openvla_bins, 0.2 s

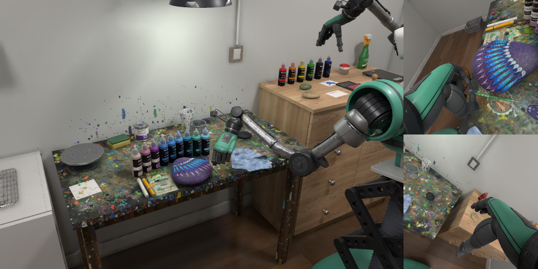R 520 -360 1416, 0 89 45, -46 -40 79, 96, tips 15 -12 123, 21 106 124, 4 106 125, -13 107 122, -28 104 102. L 68 119 1443, -11 86 50, 46 -40 79, 11, tips 18 -28 106, 18 -66 108, 7 -44 74, -10 -40 66, -21 -39 60. Camera 812, 0 -89 -45

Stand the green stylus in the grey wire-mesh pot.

128 128 128 128 128 128 255 128 128 128 128 128 128 128 128 128 128 128 128 128 128 128 128 129 128 130 126 127 32 128 128 128 128 128 128 128 128 128 128 128 128 128 128 128
